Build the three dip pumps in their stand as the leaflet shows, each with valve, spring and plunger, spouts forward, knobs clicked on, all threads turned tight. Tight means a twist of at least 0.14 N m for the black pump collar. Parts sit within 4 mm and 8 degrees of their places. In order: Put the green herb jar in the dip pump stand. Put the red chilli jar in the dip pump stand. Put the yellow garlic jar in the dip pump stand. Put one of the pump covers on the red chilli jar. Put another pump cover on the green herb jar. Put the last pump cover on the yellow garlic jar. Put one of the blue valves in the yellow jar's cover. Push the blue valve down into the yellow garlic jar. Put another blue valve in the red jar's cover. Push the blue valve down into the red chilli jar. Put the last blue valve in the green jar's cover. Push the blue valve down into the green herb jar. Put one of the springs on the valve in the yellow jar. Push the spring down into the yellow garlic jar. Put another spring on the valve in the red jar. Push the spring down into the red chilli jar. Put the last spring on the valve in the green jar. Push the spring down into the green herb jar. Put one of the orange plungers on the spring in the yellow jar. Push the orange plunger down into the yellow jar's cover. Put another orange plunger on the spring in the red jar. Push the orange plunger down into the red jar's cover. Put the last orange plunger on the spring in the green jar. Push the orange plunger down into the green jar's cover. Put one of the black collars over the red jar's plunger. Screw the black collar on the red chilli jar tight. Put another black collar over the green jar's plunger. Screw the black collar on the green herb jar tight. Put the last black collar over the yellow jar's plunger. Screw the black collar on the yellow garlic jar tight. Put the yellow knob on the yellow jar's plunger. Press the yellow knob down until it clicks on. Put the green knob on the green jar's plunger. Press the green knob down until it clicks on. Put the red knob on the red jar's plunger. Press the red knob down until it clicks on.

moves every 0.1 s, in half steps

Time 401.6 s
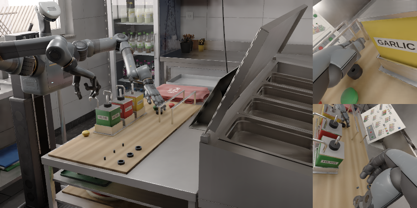C518 R424601600500600500588500547036t517521624i526573625m506573625r487540566e318559604 L489653709495599484445510583021t558397574i534354593m506365616r480370610e442577813

hold
Li500498498
Li500498498
L500498500
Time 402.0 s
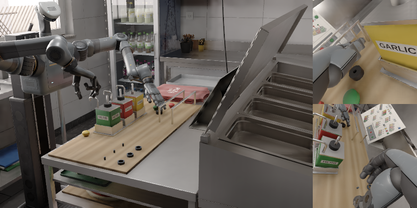C518 R424601600500600500588500547036t517521624i526573625m506573625r487540566e318559604 L489652709495599484445510583021t558397574i534355594m506365616r480370611e442576813

L500490500i500498498
L500482500i500500499
L500486500
Li500498498
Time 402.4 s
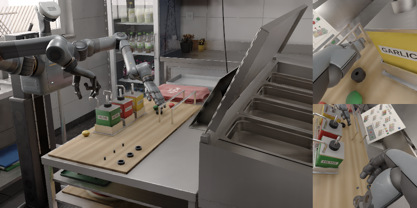C518 R424601600500600500588500547036t517521624i526573625m506573625r487540566e318559604 L489650709495599484446510583020t558397574i533356596m506365616r480370611e442575814

Li500498498
hold
hold
Lt511508504i500504505m500508504r500502501
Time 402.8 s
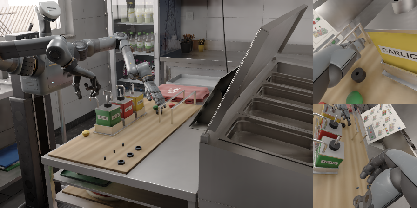C518 R424601600500600500588500547036t517521624i526573625m506573625r487540566e318559604 L489650709495599484446510583021t558397574i534355594m506365616r480370611e442575814

Lt523533520i498516516m500541509r502525509
Lt514563538i496529524m500575491r506567502
Lt480586546i496533523m500577462r507581472
Lt448587533i498523513m500550456r505562451
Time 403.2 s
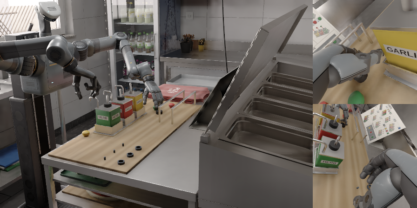C518 R425602600500600500588500547036t517521624i526573625m506573625r487540566e318559604 L490649709495599484444511583010t569437605i530384619m506438610r486434613e442575814

Lt449576517m500519470
Lt463550498m500504490
Lt485518495m500502493r500501493
Lt494505498r500500495
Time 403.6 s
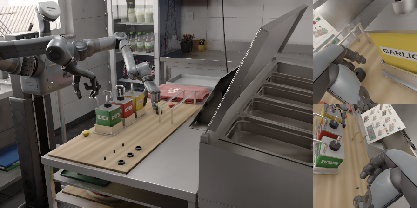C518 R424601600500600500588500547036t517521624i526573625m506573625r487540566e318559604 L489649709495599484445510583072t520514622i529394624m506456579r487460571e442575814

Lm500500495
Lm500500498
L502496499500498500500t499486502i499505501
L509492495503494501500t500481502i499511501e507494489
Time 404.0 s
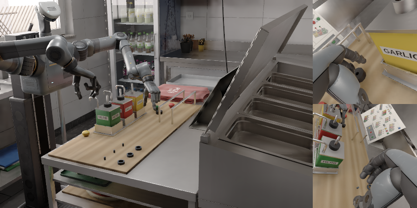C518 R424601600500600500588500547036t517521624i526573625m506573625r487540566e318559604 L489649709495599484445510583068t517511622i529396624m506456575r487460567e442575814

L517486490507486500500i499512501
L525480483511478498500t500487500i499513500
L530474480514474497500t500493500i499512500
L534472478514472497500t500493500i499512500
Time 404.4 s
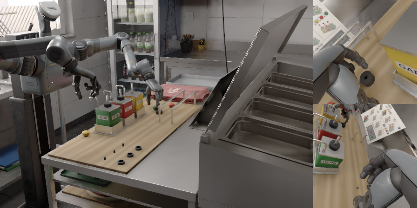C518 R424601600500600500588500547036t517521624i526573625m506573625r487540566e318559604 L494645706497600491434505575041t517492624i527412625m506456575r487460567e445575809

L534476478514472497500t500492500i500503500r500500499
L531486482511474496500t500497500i500501500
L523504487508480498500t500501500i500502500
L510522494t500497500i499508500m500500498r500499499
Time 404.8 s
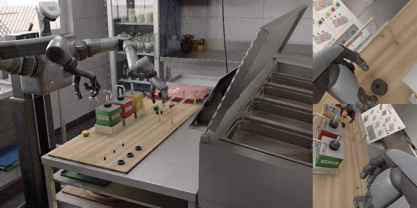C518 R424601600500600500588500547036t517521624i526573625m506573625r487540566e318559604 L501643702500600499421500561034t517487624i527417625m506456575r487460566e450576802

L502526499502498499500t500502500i500501500m500499500r500499500
Lt500494500i500505500m500500499
L498502501t500502500i500498500m500500501r500500501
hold
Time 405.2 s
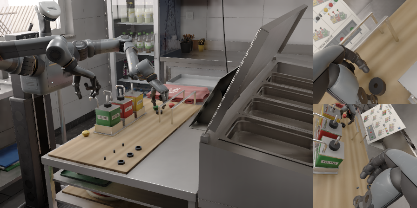C518 R424601600500600500588500547036t517521624i526573625m506573625r487540566e318559604 L501646702500600500420500560029t517484624i526422625m506456574r487459566e450578801

hold
L499512498
L499522498
L499528498
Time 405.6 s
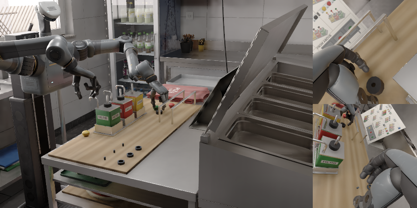C518 R424601600500600500588500547036t517521624i526573625m506573625r487540566e318559604 L501649702500600500420500560033t517487624i527420625m506456575r487459567e451579800

L501526497
L499522498
L500516500
hold
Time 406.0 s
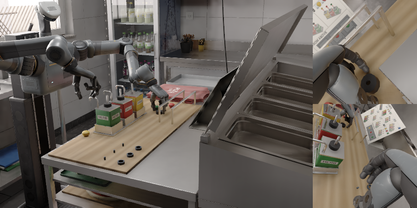C518 R424601600500600500588500547036t517521624i526573625m506573625r487540566e318559604 L501653702500600500420500560033t517487624i527420625m506456575r487459567e451582799

hold
L500500500
hold
Lt500497500i500503500
Lt500495500i500505500
Lt500495500
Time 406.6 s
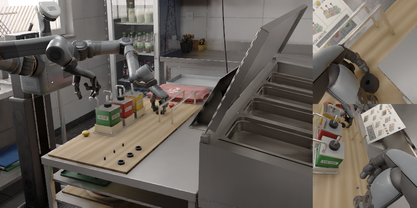C518 R424601600500600500588500547036t517521624i526573625m506573625r487540566e318559604 L501654702500600500420500560030t517485624i526422625m506456575r487459567e451582799

Lt500496500i500505500
Lt500496500i500505500
Lt500496500i500505500
Lt500496500i500505500
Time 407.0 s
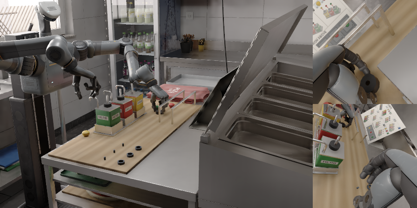C518 R424601600500600500588500547036t517521624i526573625m506573625r487540566e318559604 L501654702500600500420500560022t517481624i526428625m506456575r487459567e451582799

Lt500496500i500505500
Lt500498499i500503499
Lt500494499i499506498m500500498r500500498
Lt501490498i499510497m500500497r500500497
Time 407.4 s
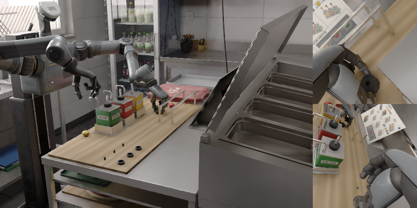C518 R424601600500600500588500547036t517521624i526573625m506573625r487540566e318559604 L501654702500600500420500560020t517480623i526430625m506456574r487459566e451582799

hold
Lt502489498m500500497r500500497
Lm500500497r500500497
Lm500500497
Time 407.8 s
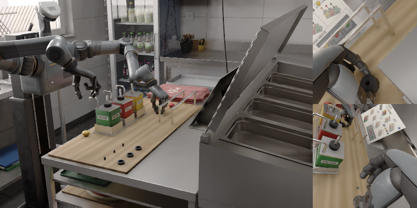C518 R424601600500600500588500547036t517521624i526573625m506573625r487540566e318559604 L501654702500600500420500560019t516479623i526431624m506456570r487459562e451582799

Li499510498m500500497r500500497
hold
L500496500m500500497r500500497
L500486500e500484500
L498472501500498500500m500500497r500499498
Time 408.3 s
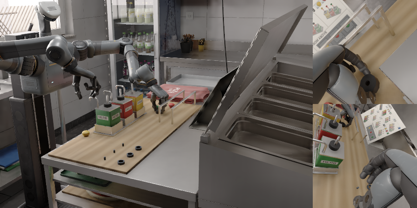C518 R424601600500600500588500547036t517521624i526573625m506573625r487540566e318559604 L501652702500600500420500560019t516479623i526431625m506456566r487459559e451581799

L493452500500494500500
L484432496500490500500
L476416495501486502500m500499498r500499499
L471406494501480502500
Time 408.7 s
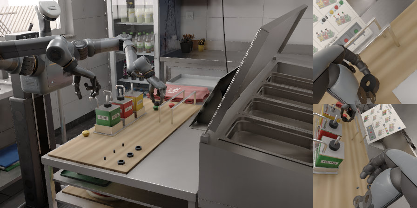C518 R424601600500600500588500547036t517521624i526573625m506573625r487540566e318559604 L498639701500600500416500554019t516479623i526431625m506456564r487458557e450575801

L466404492501478502500
L461404492503478501500e496458493
L451410491503478501500e497460488
L443414489501478502500e498462485
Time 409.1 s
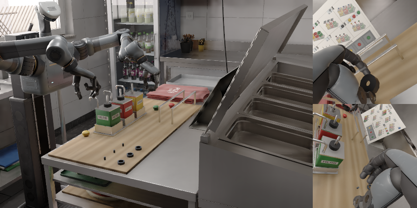C518 R424602600500600500588500547036t517521624i526573625m506573625r487540566e318559604 L489618700499600500408499540019t516479623i526431625m506455563r486458557e449567800

L435420487501478502500e501464481
L429426485501478502500e502466476
L427432485501480502500e502466471
L432442486501482502500
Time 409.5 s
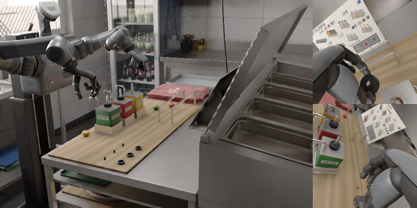C518 R424602600500600500588500547036t517521624i526573625m506573625r487540566e318559604 L474602697498600500403499524019t516479623i526431625m506455563r486458557e449559795

L454478492503488501500
L479514496501494502500
L495520499
hold
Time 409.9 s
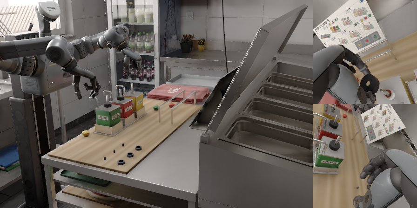C518 R424601600500600500588500547036t517521624i526573625m506573625r487540566e318559604 L468601696498600500402498519019t516479623i526431625m506455563r486458557e450558793

hold
hold
hold
hold
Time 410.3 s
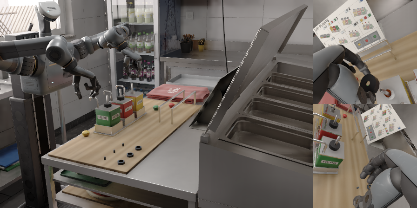C518 R424601600500600500588500547036t517521624i526573625m506573625r487540566e318559604 L468601696498600500402498519019t516479623i526431625m506455563r486458557e450558793

L500502500t503490499
L499506498502500499500
L496510498
L496510498
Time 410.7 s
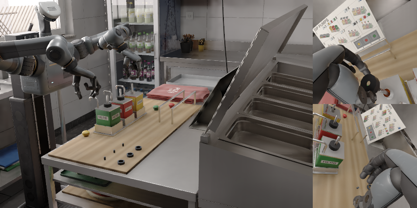C518 R424601600500600500588500547036t517521624i526573625m506573625r487540566e318559604 L467603696498600501402498519020t517479624i526431625m506455563r486458557e450558792

L496510500499500498500
L496510500
L497510499
L496510498
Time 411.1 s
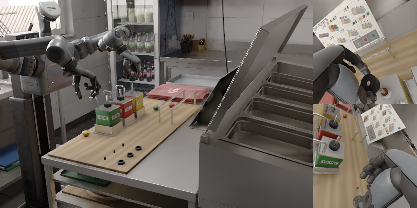C518 R424601600500600500588500547036t517521624i526573625m506573625r487540566e318559604 L467605695499600501402499519020t517479624i526431625m506455563r486458557e451559792

L496510498
L495510499502500499500
L495510499
L497510499
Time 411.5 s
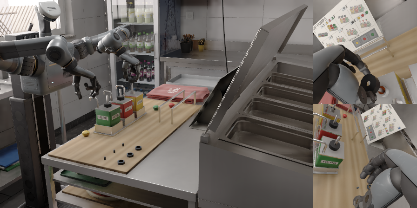C518 R424601600500600500588500547036t517521624i526573625m506573625r487540566e318559604 L466607695499600501402499519020t517479624i526431625m506455563r486458557e451560791

L497510499
L497510499
L497510499
L497510499
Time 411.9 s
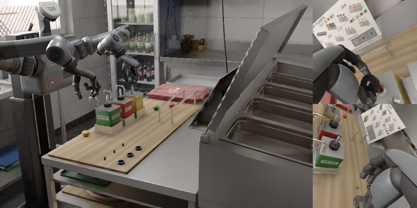C518 R424601600500600500588500547036t517521624i526573625m506573625r487540566e318559604 L465610695499600501402499519020t517479624i526431625m506455563r486458557e452561790

L500510500
L503508501
L505508501
L505508504
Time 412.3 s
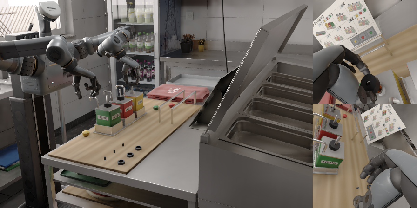C518 R424601600500600500588500547036t517521624i526573625m506573625r487540566e318559604 L466612695499600501402499519020t517479624i526431625m506455563r486458557e452562790

L505506504
hold
L500502500
L500504500499500498500
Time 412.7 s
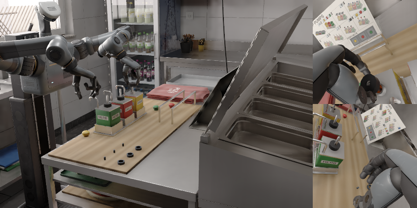C518 R424601600500600500588500547036t517521624i526573625m506573625r487540566e318559604 L466613695499600501402499519020t517479624i526431625m506455563r486458557e452562791

L499506498
L497508499
L498508501
L500510500
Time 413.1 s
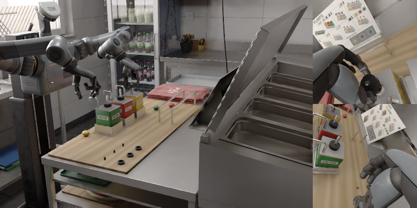C518 R424601600500600500588500547036t517521624i526573625m506573625r487540566e318559604 L466614695500600501402500519020t517479624i526431625m506455563r486458557e452563791

L500510500
L500510500
L500508500
L500508500
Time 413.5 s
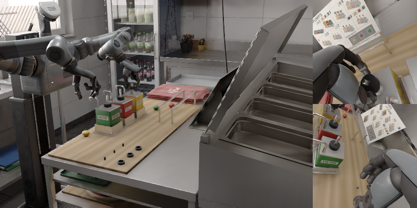C518 R424601600500600500588500547036t517521624i526573625m506573625r487540566e318559604 L466616695500600501402500519020t517479624i526431625m506455563r486458557e452564791

L500510500e500496500
L500510500
L500508500
L499510503
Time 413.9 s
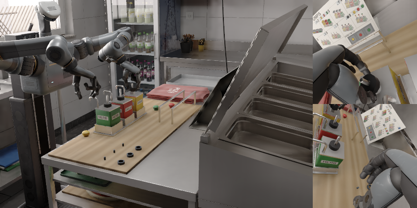C518 R424601600500600500588500547036t517521624i526573625m506573625r487540566e318559604 L466619695500600501402500519020t517479624i526431625m506455563r486458557e452564791

L501510502
L500510500
L500510500
L500508500
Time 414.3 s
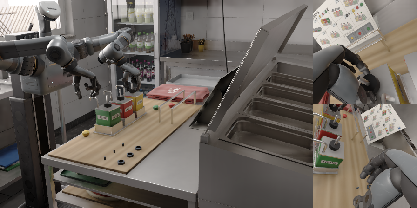C518 R424601600500600500588500547036t517521624i526573625m506573625r487540566e318559604 L466621695500600501402499519020t517479624i526431625m506455563r486458557e453565791

L500506500
hold
hold
L500500500
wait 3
Lt501489498i499509498
hold
